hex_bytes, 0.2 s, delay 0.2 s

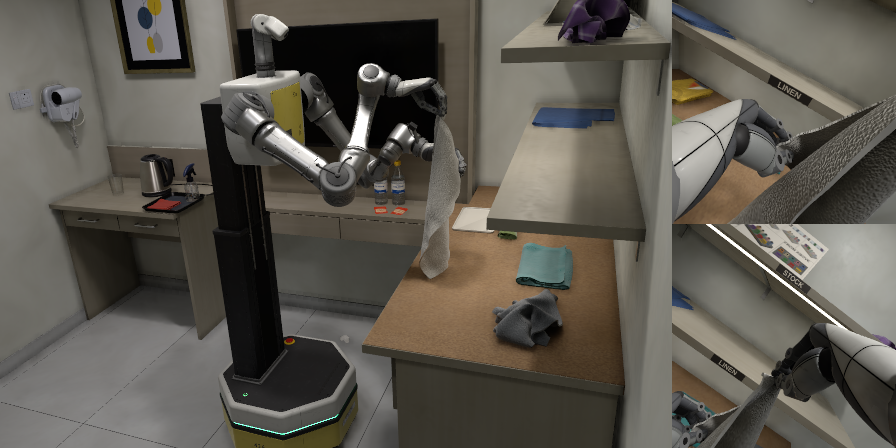R 290 347 1753, 57 81 -15, 78 -59 -21, 0, tips 18 45 132, 26 53 135, 7 49 134, -11 51 131. L 343 550 1789, 23 50 -83, -96 0 -27, 0, tips 18 -46 132, 28 -59 135, 7 -56 134, -11 -53 132. Base. Camera 887, -2 36 93, 100 7 0

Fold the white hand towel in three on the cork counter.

800800800800800800FFF800800800800800800800800800800800800800800800800800800FFF800800800800800800800800800800800800800800800
